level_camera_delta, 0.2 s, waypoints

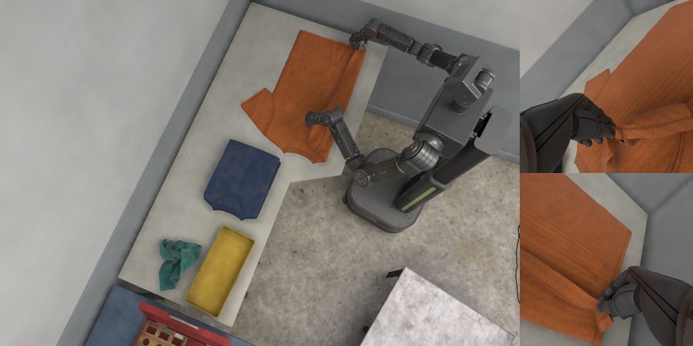R 451 1970 1255, 24 96 -15, -81 28 51, 0, tips 13 34 106, 18 45 106, 3 46 106, -11 38 102, -23 40 92. L 204 1932 827, 2 100 -1, 86 -2 -51, 0, tips 12 -37 105, 19 -44 106, 4 -43 106, -10 -39 103, -24 -40 91. Base. Camera 2825, -3 96 28, 100 3 0

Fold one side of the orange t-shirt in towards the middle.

R498512501498500496500t507543471i497475486m501486492r500500499l500500500 L481527507495499491500t508457472i496527485m500514492r500500500l500500500 B500500500
